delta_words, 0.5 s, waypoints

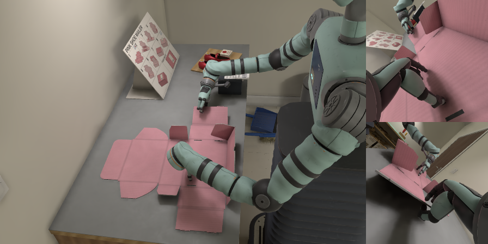R 9 903 1123, -19 91 -38, -39 -42 -82, 6, tips 14 24 91, 15 48 92, 5 37 62. L -54 924 826, -1 100 2, -3 2 -100, 53, tips 17 7 102, 13 -80 106, 5 -37 63. Base. Camera 937, -5 64 76, 100 8 0

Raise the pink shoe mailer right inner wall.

R left 3 up 18 near 8 tipaway 3 tipright 2 close 6t501507497i501492496m500500498 L right 1 down 11 near 1 tipnear 1 close 2t501499500i501501500m500500500 B500500500
